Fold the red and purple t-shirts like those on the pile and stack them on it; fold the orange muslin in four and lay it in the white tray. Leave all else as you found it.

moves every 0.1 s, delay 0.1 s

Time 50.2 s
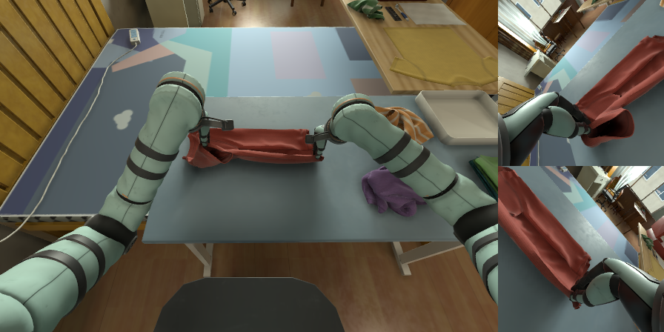C556 R547625342500598479500521598000t513533605i518543606m504541606e600592278 L472608339499599487509487401000t512464605i518456606m504457604e433606279 E500550

hold
hold
hold
hold
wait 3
R499500500499500500500 L500499502
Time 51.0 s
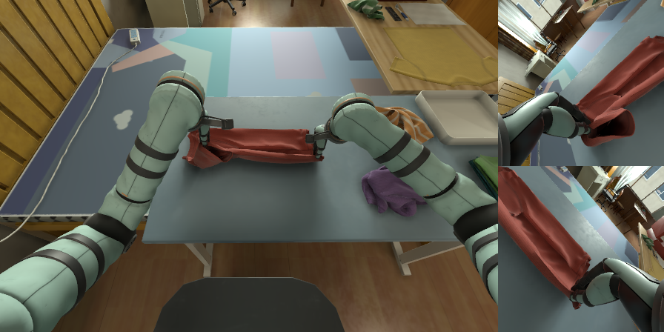C556 R547625342500598479500521598000t513533605i518543606m504541606e600592278 L472608339499599487509487401000t512464605i518456606m504457604e433606279 E500550

R499500501 L500501505500501500500
R500501503499500500500 L500503509500502500500
R500502505498500500500 L499504512500502499500
R499503506497500500500 L499505515500502499500
R499503506497500500500 L499507516500503499500
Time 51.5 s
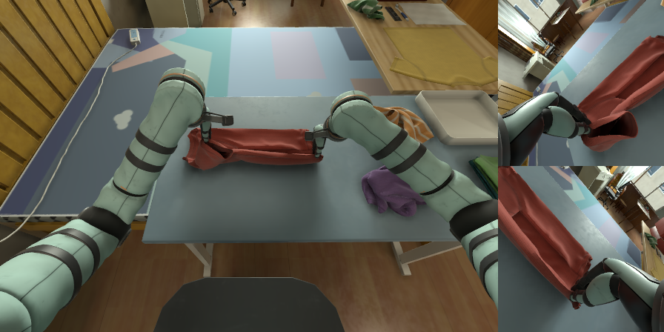C556 R547627345500597475500525597000t513533605i518543606m504541606e598592280 L472610345500599486506486401000t512464605i518456606m504457604e430603282 E500550

R500504505497500500500 L499508516500503499500
R500504505497500500500 L500508516501503499500
R500504505497500500500 L500508516501503500500
R499504504497500500500 L500509515
R499504504497500500500 L500510514501502499500
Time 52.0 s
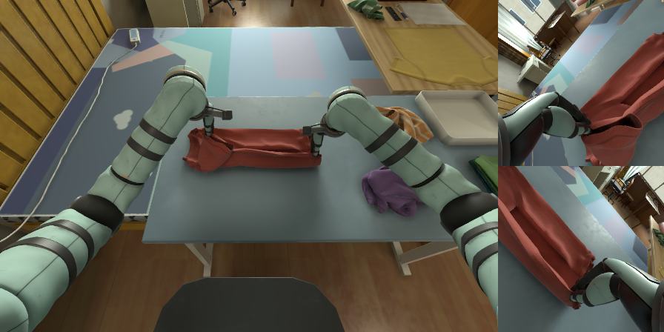C556 R547630348500595469500531595000t513533605i518543606m504541606e595591283 L472616354499599486501486401000t512464605i518456606m504457604e428599286 E500550

R500504504497500500500 L500511514501502499500
R500504504497500500500 L500511514500502499500
R500505503497500500500 L500511514500502499500
R500506503497500500500 L499513513501502500500
R499505502497500500500 L499513512501502500500
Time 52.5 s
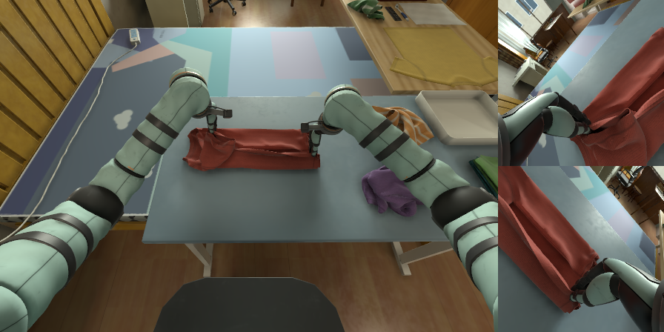C556 R547634350500593463500537593000t513533605i518543606m504541606e592591285 L472623362499599486497486401000t511463605i518457605m504457605e428597288 E500550

R499505502497500500500 L500513512
R500506502497500500500 L501514512501502499500
R500507501497500500500 L500514511
R500507500496500499500 L500513510500502499500
R500507500496500499500 L500513508500502500500
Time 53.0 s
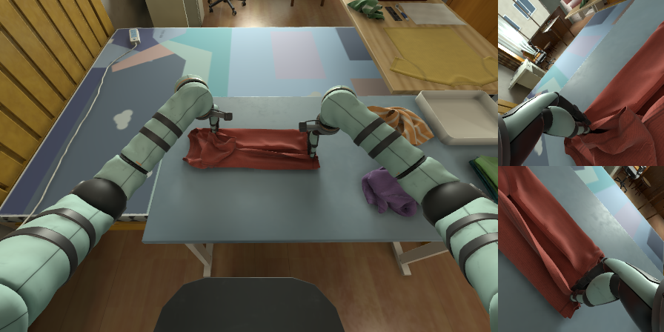C556 R547638351500590456500544590000t512534605i518543606m504541606e589591287 L472632369500599486494486401000t511463605i518457605m504456605e430595290 E500550

R499506500497500500500 L500512507501502500500
R499504500 L500508505
R500502500499500500500 L500505503
R500500499
hold
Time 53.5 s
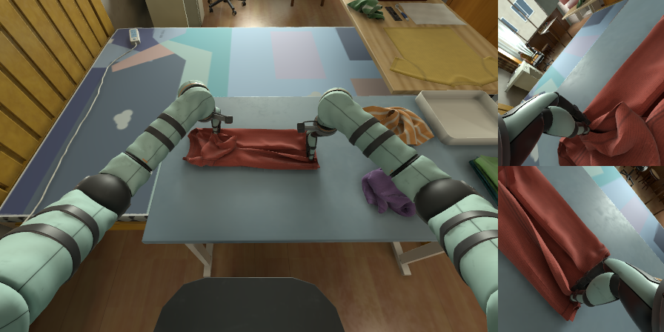C556 R547641352500588453500547588000t512534605i518543606m504541606e587591288 L472636372499599486492486401000t511463605i518457605m504456605e432594291 E500550

hold
hold
hold
hold
hold
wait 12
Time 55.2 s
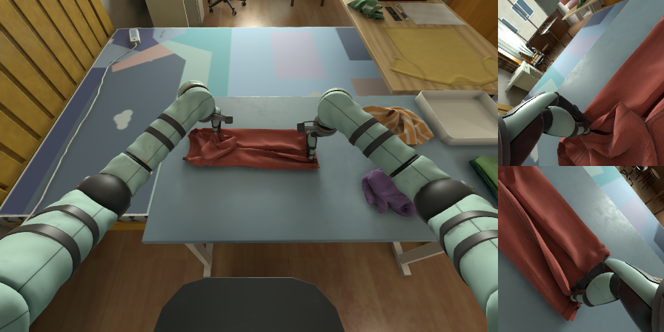C556 R547641351500588453500547588000t512534605i518543606m504541606e587591288 L472636372499599487492487401000t511463605i518458605m504455605e432594291 E500550

hold
R500499500499500500500 L500499499
hold
R499500501 L500500499
R499501502499500500500 L499500500
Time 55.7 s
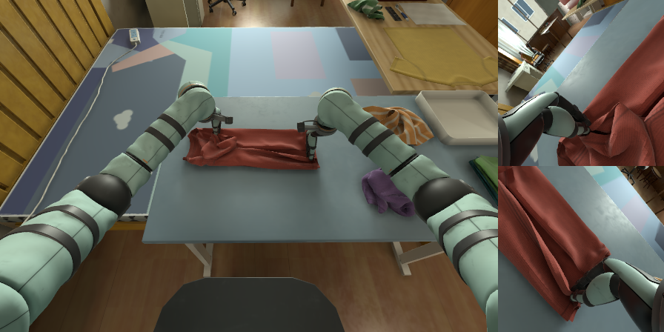C556 R547641352500588452500548588000t512534605i518543606m504541606e586591289 L472637372499599487492487401000t511463605i518458605m504455605e432594291 E500550

R500501502 L499500500
R500500502499500500500 L499500500
R500500502 L500500500
R499500502499500500500 L500500499
L500500499
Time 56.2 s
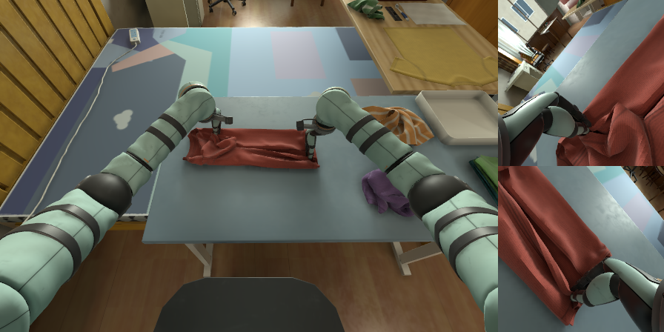C556 R547643354500586450500550586000t512534605i518543606m504541606e584590290 L472638373499599487492487401000t510463605i518459605m505455606e432594291 E500550

R500499500 Lt506470484
hold
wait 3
R499497499t504530485i498482491m501490494 L499498499t506473486i498514492m500511495
R499497500t502515493i499493496m500499497 L499497500t504487494i499503497m499503497
R500496501t501497498i500508499m500511500 L500496500t503507499i500489500m499493499
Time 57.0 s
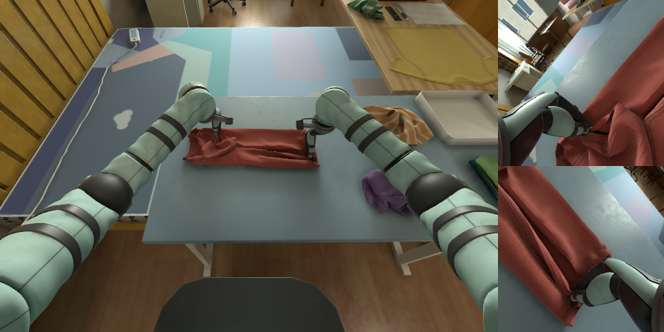C556 R547643354500586450500550586000t512534605i518543606m502541606e583590291 L472638373499599487492487401000t510463605i518460604m505454606e433593292 E500550

R500496501t501488500i500514501m502517501 L500496500t503515500i500487501m498490499
R500496501t501486500i500514500m501515500 Lt504518500i500483501m499490499
R499496500m501508499 L499497500i500488501m500493500
R499496500t500495500i500503499m500502499 L499496500t500505500i500495500m500498500
R500496501t500499500i500499500 Lm500500501
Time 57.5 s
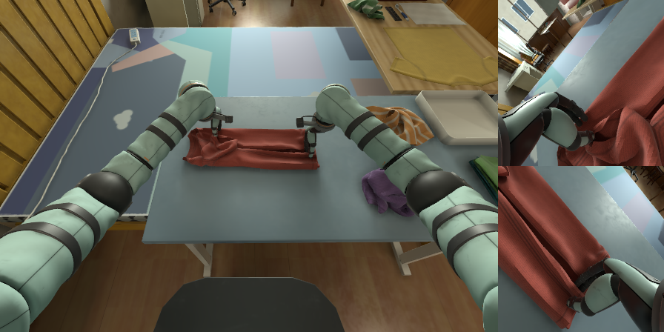C556 R547642355500586450500550586024t513522604i518558605m504558605e583589291 L472637374499599487492487401024t513479604i518442605m503443605e433593292 E500550

Rt500501500m500499500 L500497499i500502500
Ri500499500
hold
hold
hold
R500495501501500500500 L500495499501501499500
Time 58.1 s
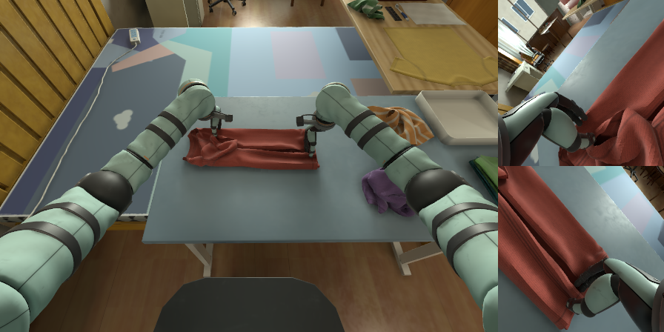C556 R547641356500586450500550586022t513522604i518557605m504557605e582589292 L472636374499599487492487401023t513479604i518444605m503443605e433593292 E500550

R500491503502500500500 L499490500502502499500
R499486505504500500500 L498486500504503500500
R499483506505500500500 L498483500505504500500
R499481504506496501500 L497482499504507499500
R498480500507492502500 L495482498503510499500
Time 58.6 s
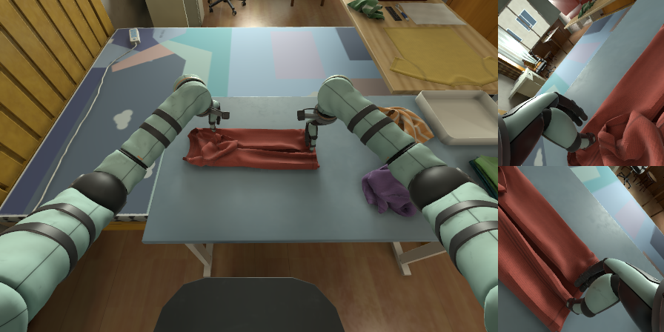C556 R547634359501590456497544590022t513522604i518557605m504557605e584587292 L472630375500600493484493402023t513479604i518444605m503443605e429593292 E500550

R495480498507491503500 L492482498502512500500
R492480497507490504500 L491483498502513500500
R490481497507489504500 L490484498502512499500
R488482497507489504500 L488485497502512499500
R485482496507489504500 L486487496501513500500
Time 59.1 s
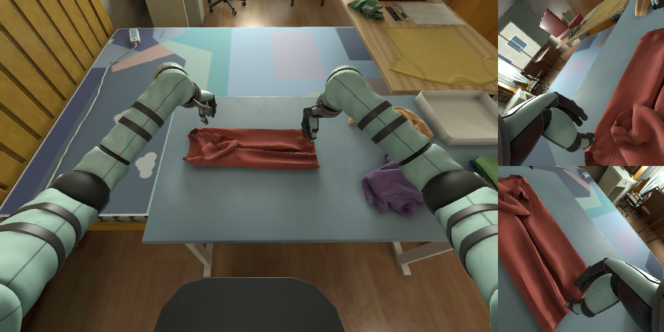C556 R542625358502595470477530593022t513522604i518557605m504557605e589587290 L467621374499600498462498408023t513478604i518444605m503443605e421591291 E500550

R483483494507489504500 L484488496501513500500
R484485494507490503500 L484491496501511499500
R485487494506491503500 L486493495501509499500
R488491495504494502500 L489495495501507500500
R491494496502496502500 L492497497501505500500
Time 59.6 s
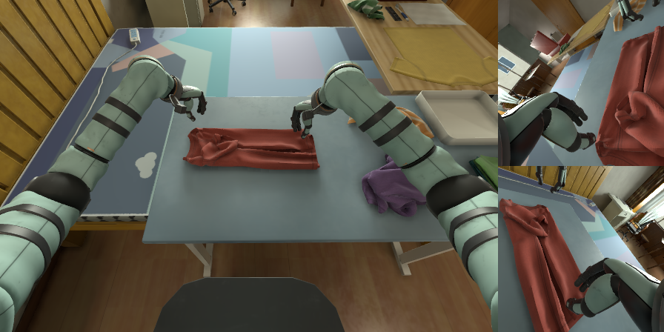C556 R534618356501598481460518590022t513522604i518557605m504557605e590588289 L459618372499600500445500417023t513478604i518444605m503443605e414589289 E500550

R495496497 L496498498
hold
hold
hold
R500498499501500500500 L500498499
R500497499e499504502 L500497499e498499503
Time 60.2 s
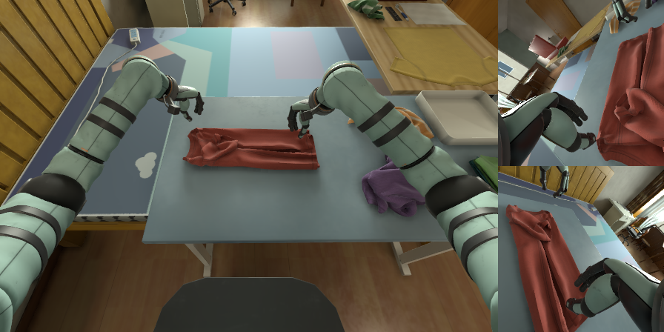C556 R533617356500598482458516589022t513522604i518557605m504557605e590588289 L458617372500600500443500418023t513478604i518444605m503443605e413589289 E500550

Re499506504 Le497502504
Re501507506 Le497506505
Re502507507 L500497499e497508506
R500497499e503509508 L500497499e497511507
Re503509510 Le497512508
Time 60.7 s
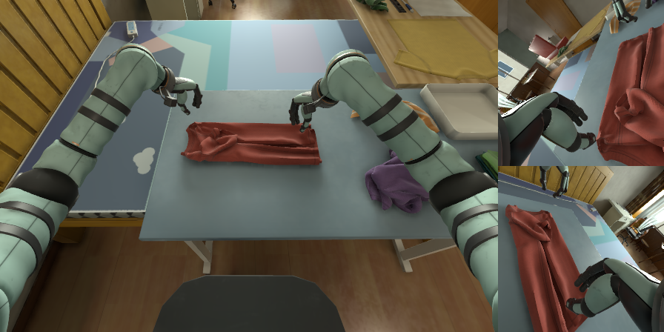C558 R533611353500598482458516589022t513522604i518557605m504557605e591585288 L458611369499600501443500418023t513478604i518444605m503443605e411587288 E500550

Re504510511 Le496513509
Re504511512 Le495514510
Re504512513 Le495514511
Re504511513 Le495514512
Re504510514 Le495514512
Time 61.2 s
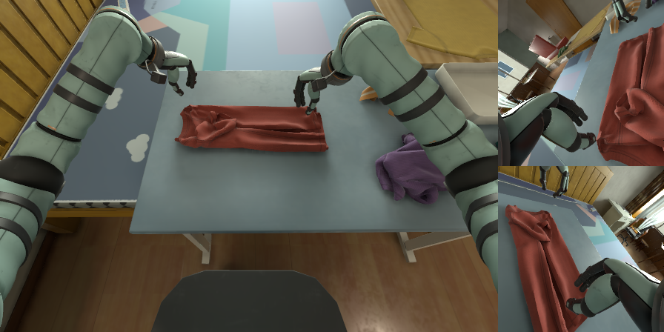C561 R533597346500598483458516589022t513522604i518557605m504557605e594578287 L458597362500600501443500418023t513478604i518444605m503443605e408581286 E500550

Re504510514 Le496514513
Re503510514 Le496513513
R500498498e503509513 Le496512512
Re502507512 L500498499e497510511
R500499499e501506510 L500499498e498509510
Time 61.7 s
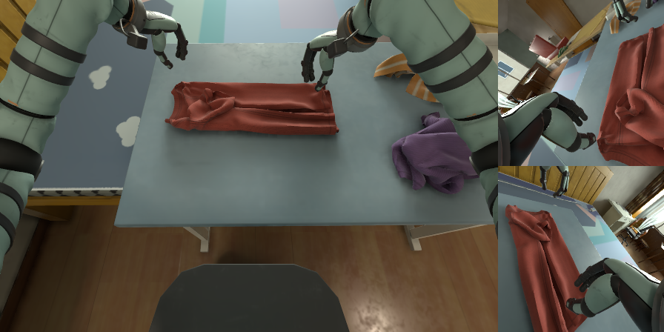C565 R533583338500598483458516589022t513522604i518557605m504557605e597569286 L458583354500600501443500418023t513478604i518444605m503443605e405574285 E500550

Re501506509 Le499507508
Re500505507 L500500499e500506507
R500499499 Le501504505
hold
hold
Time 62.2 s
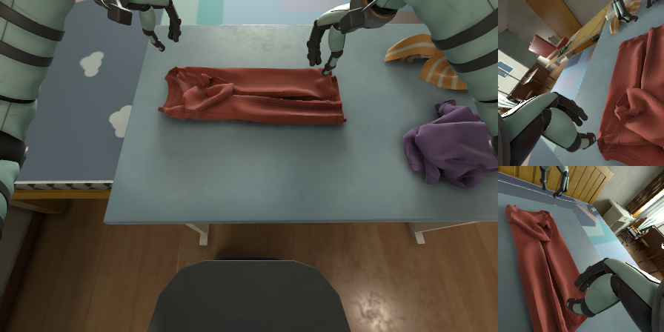C566 R533577335500598482458516589022t513522604i518557605m504557605e598564286 L458577351500600500443500418023t513478604i518444605m503443605e403570284 E500550

hold
hold
hold
R504500498500498500500t500496500i500504500m500504500 L506499499500501500500t500504500i500496500m500496500
R508499497501496500500t500493500i500507500m500507500 L512499499500503500500t500507500i500493500m500493500
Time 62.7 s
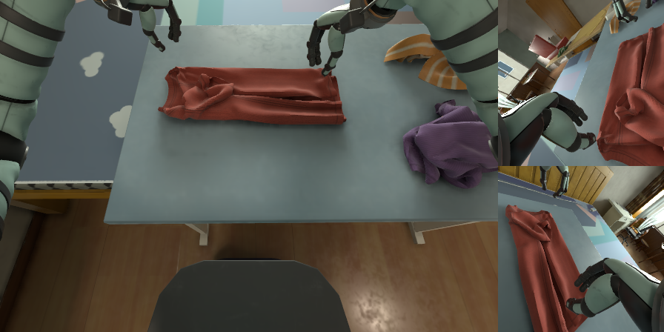C566 R534578335500598482457516589023t513522604i518557605m504557605e599565286 L459578351500600500443500418024t513479604i518443605m503443605e404570284 E500550

R513499496502494501500 L520499500500504500500t500506500
R516500495503492501500 L526500500500505500500
R519500494504490501500 L531500500500506500500
R521501493505489501500 L535500500500506499500
R520501494505489501500e509514486 L536501500500507499500
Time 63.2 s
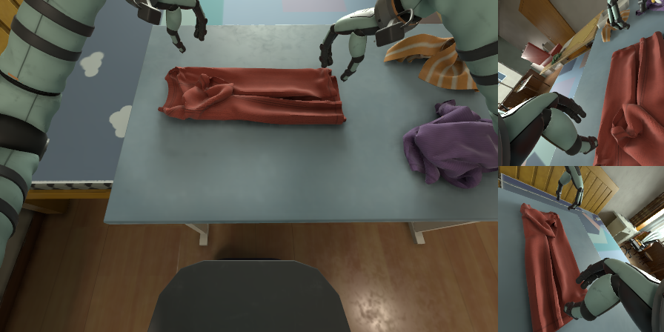C566 R543578333500599489443509581035t513515604i518563605m503563605e605569279 L474578352500600500435500424036t512485604i518437605m503436606e413570289 E500550

R518502494504489500500e506514488 L536501500500507500500
R514502494504488500500 L536502500500507500500
R511502495504488501500 L536502499501507499500
R508502495504489501500 L535502498501506499500
R505502495504489500500 L535501498500506500500e531500506
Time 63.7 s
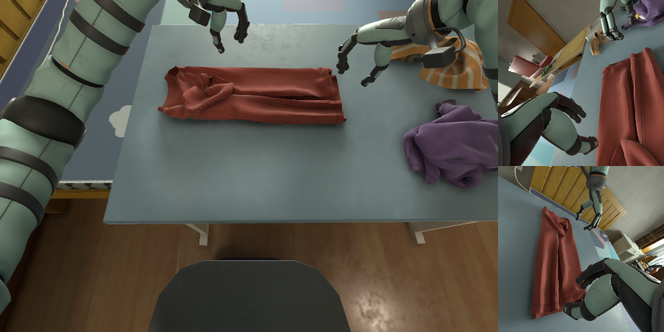C566 R550580331500600498426502567036t513515604i518564605m503563605e609575272 L493579352500600500425500433036t512485604i518437605m503436606e427569294 E500550

R501503496502490500500 L535503499500505500500
R499503497500491500500 L536503499
R499503497500491500500 L535503498501502499500
R499504496500491500500 L534504497501503499500
R499505496500491500500 L535504497
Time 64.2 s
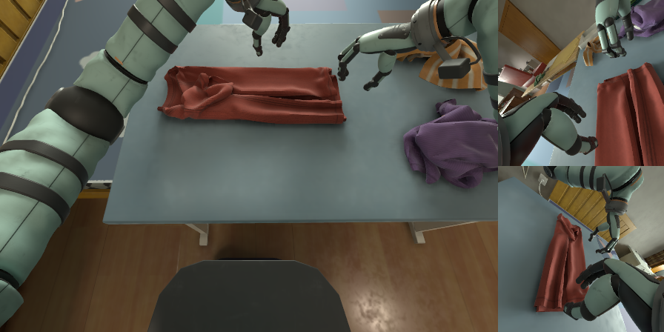C566 R550582329500600500415500553036t513515604i518564605m503563605e608578271 L513582352500600500421500439036t512485604i518437605m503436606e443567296 E500550

R499505497500491500500 L535505498500502500500
R499506497500491500500e493507502 L534506498500502500500
R498507497500491500500e492508502 L534506498501502499500
R497507497500491500500 L534506498501502499500
R498507498500491500500 L533507497501502500500
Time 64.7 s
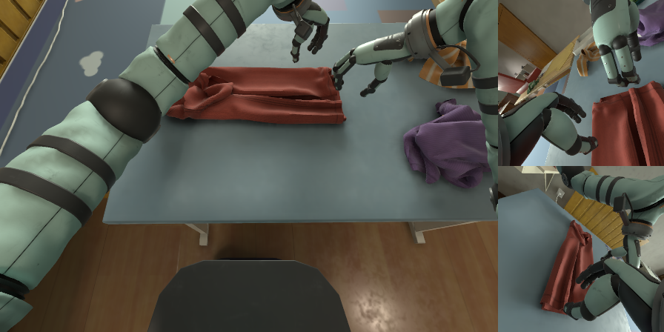C566 R550586328500600500407500537036t513515604i518564605m503563605e606581270 L533586352500600499419500442036t512485604i518437605m503436606e459563295 E500550

R497506498500491500500 L530507496501502500500
R497505498500493500500 L526505497
R498504498500495500500 L520503498500501499500
R499503499500496499500 L513502498
L505500498
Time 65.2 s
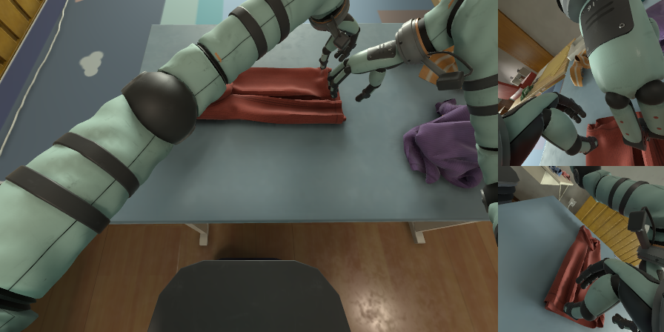C566 R549590328500600499403500525036t513515604i518564605m503563605e604582271 L546590351500600499417499444036t512485604i518437605m503436606e472557292 E500550

R498498499
hold
hold
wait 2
L498498498
hold
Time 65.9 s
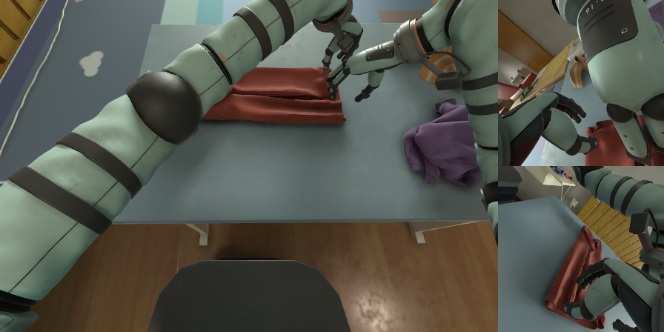C566 R549590328500600499403500525036t513515604i518564605m503563605e604582271 L547590351500600499417500444036t512485604i518437605m503436606e472558292 E500550

L498498498
hold
hold
R500500499t500498500i500502500m500502500 L500500498501500500500t500504500i500496500m500496499e500495501
R501502499501500501500 L501502498502500501500e501494501
R501505500 L502504498503500502500m500497500e504496499
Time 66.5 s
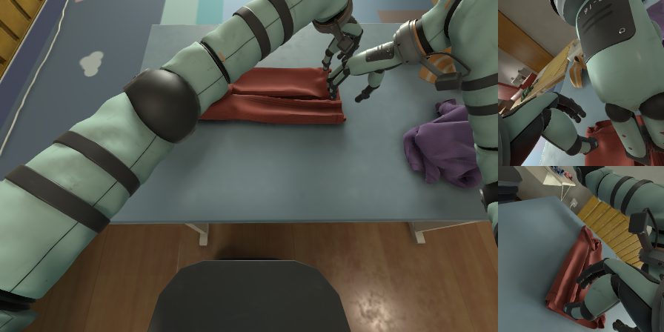C566 R550591328500600500403500525038t513514604i518565605m503565605e604583270 L547591351499600501417500444041t512487604i518434605m503434605e471557293 E500550

R502507500502500501500 L504506498503500502500e507497497
R502509500502500501500t500499500 L505508498504500502500e508497497
R502510499502500501500 L505510498504500502500e508498496
R501511499502500501500 L503510498504500502500e507500497
R500511499502500501500 L501511498504500503500e506501497
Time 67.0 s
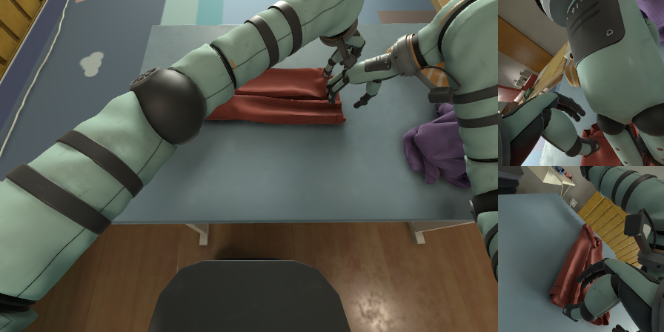C566 R551597328497600503403497525040t513513604i518565605m503565605e603589267 L550596352495600508417500444043t512489604i518433605m503433605e474556291 E500550

R500511499502500501500 L500511498503500502500e505501497
R500511499501500501500 L499511498501500501500e505501497
R499510499 L499510498500500501500e505500497
R498511498500500501500 L499509498e505501498
R501497501501500500500 L499496499500500500500e501500499
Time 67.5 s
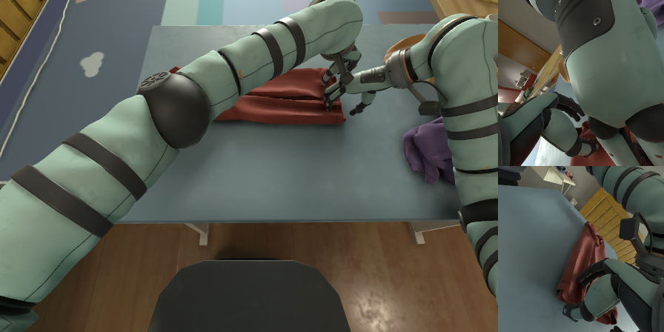C566 R551601329496600505403495525040t513513604i518565605m503565605e602592265 L551603352492599510417499444043t512489604i518433605m503433605e476557291 E500550

L499493500e500499499
R501498502
hold
hold
R499499500e503497501
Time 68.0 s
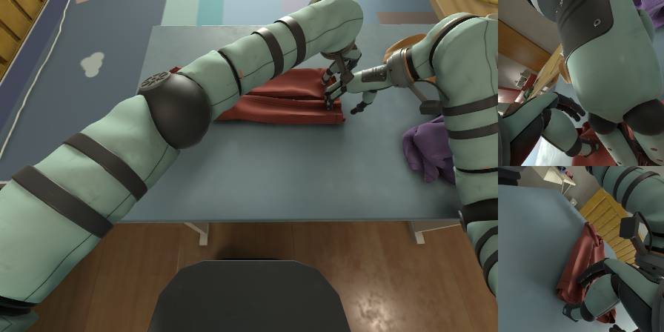C566 R552601329496600506403495525040t513513604i518565605m503565605e602592265 L550601352492599510417499444043t512489604i518433605m503433605e476557291 E500550

Re507493500
Re509490500
Re508491500
hold
hold
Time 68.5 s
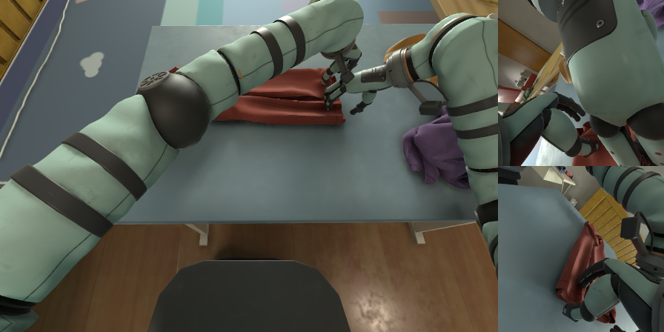C566 R551601329496600506403495525040t513513604i518565605m503565605e606588264 L550601352492599510417499444043t512489604i518433605m503433605e475557291 E500550

hold
hold
R498499499t500505500i500496500m500496500 L498499497t500495500i500504500m500505500
R498500499i500495500m500495500 L497500497t500494500i500505500
R498501499t500505500i500495500m500495500 L496500497m500505500e498499502
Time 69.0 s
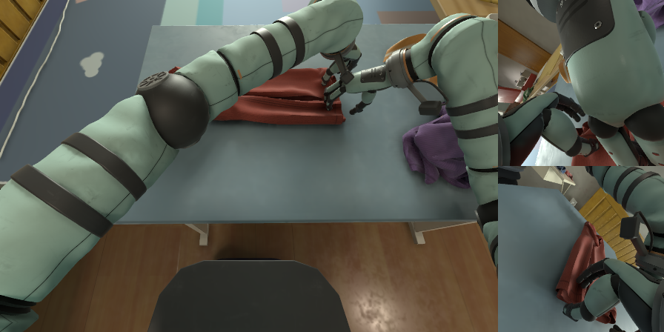C566 R551601329496600505403495525034t513516604i518563605m503563605e605589264 L550602352492599510417499444037t512486604i518436605m503436605e475557291 E500550

R498501499t500504500i500495500m500495500 L497500497t500496500i500504500m500505500e497497502
R497501500t500504500i500495500m500495500 L497500497t500496500i500504500m500505500e498499501
R497501500t500504500i500495500m500495500 L497501497i500504500m500505500e499502500
R498501499t500504500i500495500m500495500 L497501497t500496500i500504500m500505500e500502499
R498501499t500504500i500495500m500495500 L497500497t500496500i500504500m500505500e500502499
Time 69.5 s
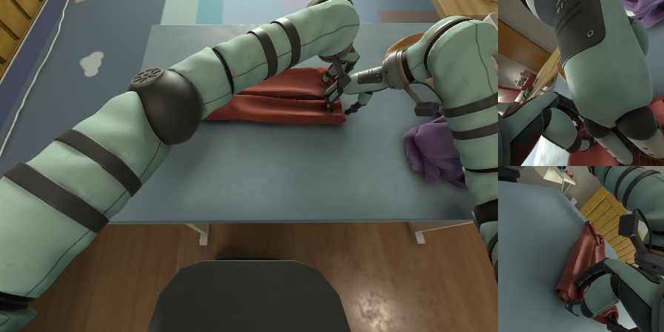C566 R550603329496600505403495525022t513521605i518555605m504555605e605589264 L549603351492599510417499444026t512480604i518441605m503443605e472557292 E500550

R497501499t500504500i500495500m500495500 L497500497t500496500i500504500m500505500e500502499
R497501499t500504500i500495500m500495500 L497501497t500496500i500504500m500505500e499502499
R498501500t500504500i500495500m500495500 L497501498t500496500i500504500m500505500e499502499
R498501500t500505500i500495500m500495500 L497500498t500496500i500504500m500505500e500502499
R498501500t500505500i500494500m500495500 L497500497t500496500i500504500m500506500e499502499
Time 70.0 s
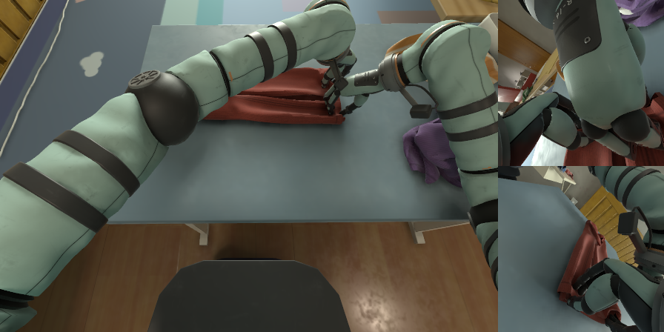C566 R549604329496600505403494525009t513527605i518549606m504548605e604590264 L548604350492599510417499444014t513475604i518447605m503450606e471558293 E500550

R498501500t500505500i500494500m500495500 L497501497t500495500i500504500m500506500
Rt500506500i500493500m500494500 Lt500495500i500505500m500506500
Rt500507499i500493498m500494499 Lt501495500i500505500m500506499
Rt500507500i500493498m500494500 L499501499t501494500i500505500m500507499
R500501499m500495499 Lt501493500i500506500m501507499
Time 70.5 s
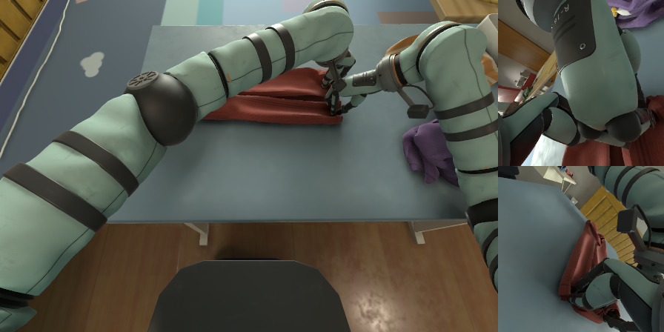C566 R549604330496600506403494525000t512530606i518541605m503542606e603591265 L548604350492599510417499444004t512472605i518453606m503457606e471559293 E500550

Rt502515495i499492496m500495497 Lt501498499i500506499
Rt504527488i497485492m501490494 Li500507499
Rt505534482i496482489m502488493 Lt501493498i500503499m500504498
Lt502482495i499508497m500507496
Rt506525486i497485491 Lt503471489i498514493m501510494
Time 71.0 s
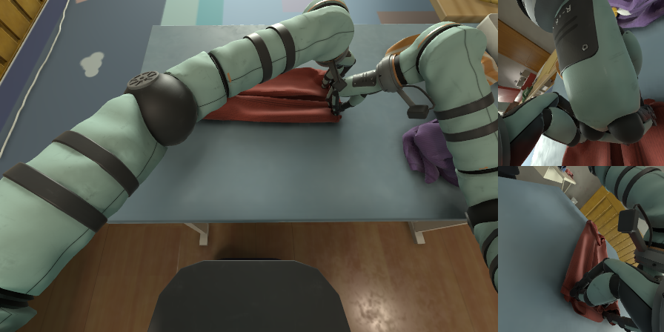C566 R549604330496600506403494525000t510541603i518535603m503539605e603591265 L548604350492599510417499444001t512472605i518458605m503459607e471558293 E500550

Rm502490495 Lt505465483i497519490m502512492
hold
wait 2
R500499499500499502500
R501497499500499503500t504516491i498491494m501495496
R502495499500499504500t502495500i500507501m500511501
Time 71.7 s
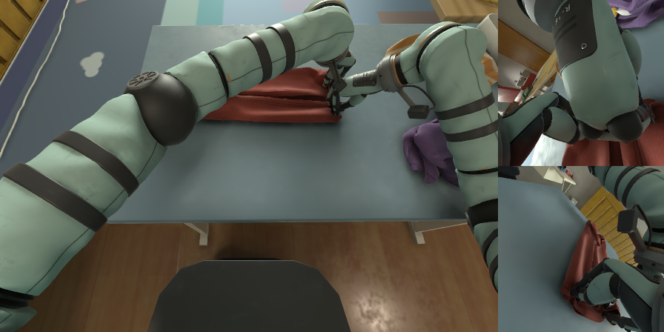C566 R549604329494600506403493524000t511542602i518536603m503538605e604591264 L548604350492599510417499444000t512470605i518458605m502459606e471558293 E500550

R502494498500498504500t502476502i502527503m500525500
R501494498500498504500t502475503i501526503m500523501
R501494499500499504500t503476504i501524502m500520501
R501495499500499504500t501484501i499512500m501510500
R501495499500498504500t500491500
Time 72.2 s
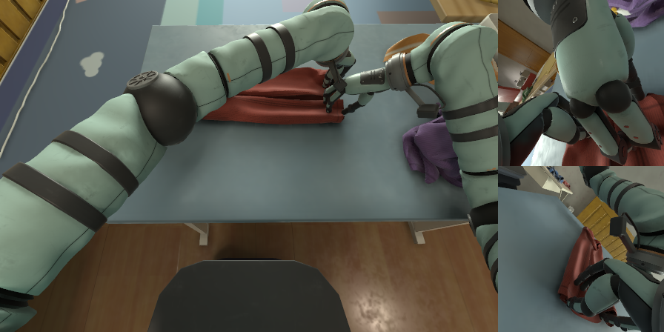C566 R550602329486599505403485522031t513519605i519562606m503563606e604591263 L548604350492599510417499444000t512470605i518458605m502459606e470558293 E500550

R500496499500499503500
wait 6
R499499500
hold
hold
R499499499
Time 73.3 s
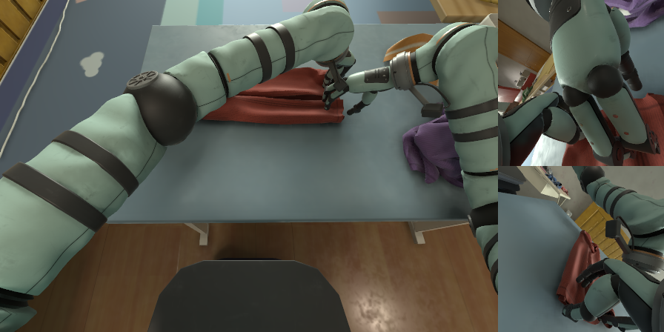C566 R550601329483598505404482520042t513512605i518566606m504567605e604591263 L548604350492599510417499444000t512470605i518458605m502459606e470558293 E500550

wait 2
R500498499500499500500
R502498498500499501500
R503498498500499502500
R503498498501498502500
R502498498501498502500
R501499498500499502500
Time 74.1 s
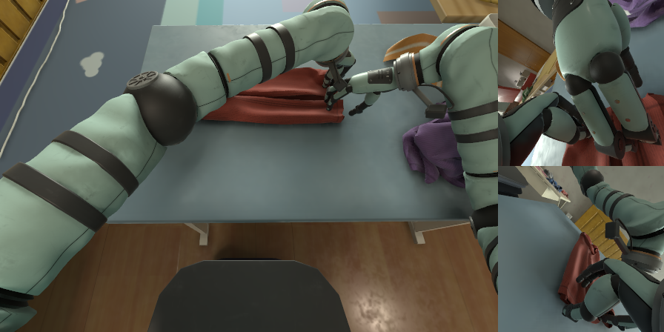C566 R551601328480598505404479518042t513512605i518566606m504567605e605592262 L548604350492599510417499444000t512470605i518458605m502459606e470558293 E500550

R500500499500499502500
R500502499
R499504499
R498505499
R498504500
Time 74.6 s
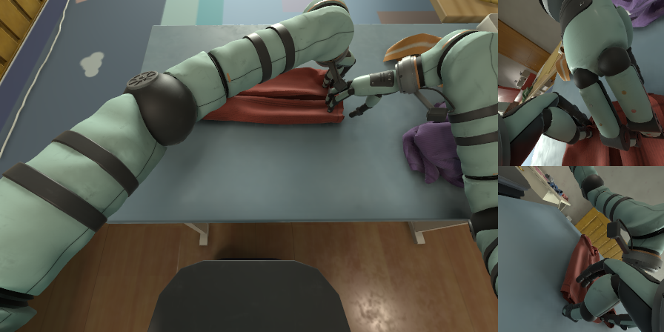C566 R551602328477597505404477517042t513512605i518566606m504567605e604593261 L548604350492599510417499444000t512470605i518458605m502459606e470558293 E500550

R498502500
R499500499
hold
hold
R498500500500500499500t500504500i500496500m500497500
Rt500506500i500494500m500495500
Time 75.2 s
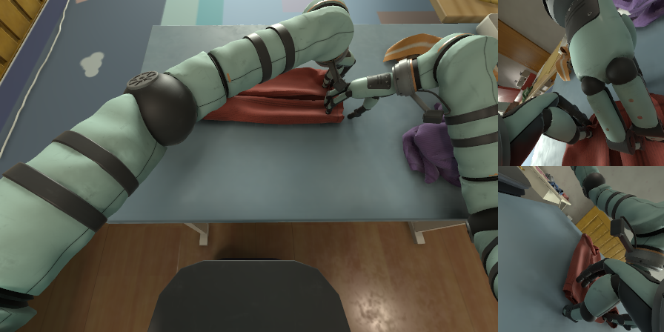C566 R551603328478597505404478517041t513512605i518565606m504567605e604593261 L548604350492599510417499444000t512470605i518458605m502459606e470558293 E500550

R497501500500500499500i500494500m500495500
R497501500500500499500t500505500i500493500m500495500
R497500500500500499500t500504500i500493500m500495500
R497500500500500499500t500504500i500493500m500495500
R497501500500500499500t500505500i500493500m500495500
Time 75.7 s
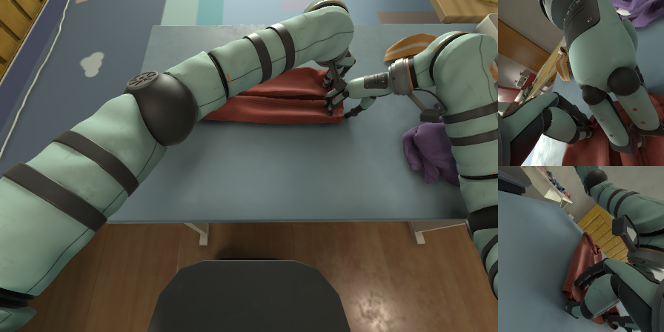C566 R550604328480598505403480517026t513518605i518555606m504559606e604593262 L548604350492599510417499444000t512470605i518458605m502459606e470559293 E500550

R497501500500500499500t500505500i500493500m500494500
R497501500500500499500t500505500i500493500m500494500
R497501500500500499500t500505500i500492499m500494500
R497501499500500499500t500505500i500492499m500494500
R497501499501500499500t500506500i500493499m500494500
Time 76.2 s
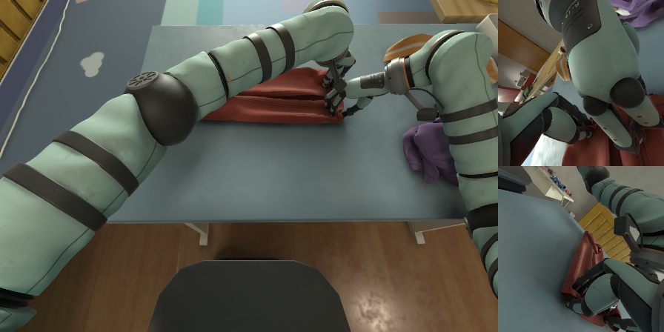C566 R549604328483598505403482517012t512523605i518545606m504550606e603593263 L548604350492599510417499444000t512470605i518458605m502459606e470559293 E500550

R497501500501500499500t500506500i500494499m500494500
R497501500500500499500t500507499i499494498m500494499
Rt500507499m500494499
Rt500508499m500494499
Rt501503499i500497499m500494499
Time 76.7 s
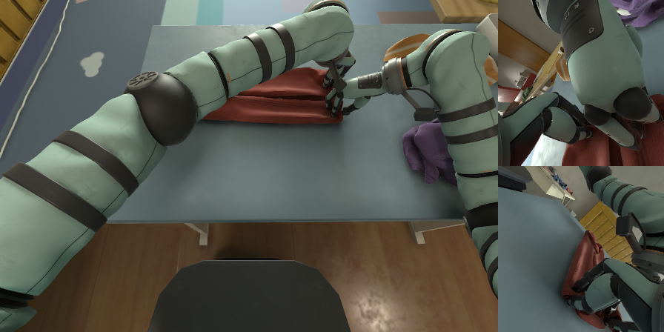C566 R549604328484599505403483516002t512527605i518541605m504543606e603592263 L548604350492599510417499444000t512470605i518458605m502459606e470559293 E500550

Rm500494499
Rt502515495i499493497m500495497
Rt503526490i498486493m500492495
Rt504534485i497481490m501490494
Rm501490494
hold
Rt505532484i498480489m503489494
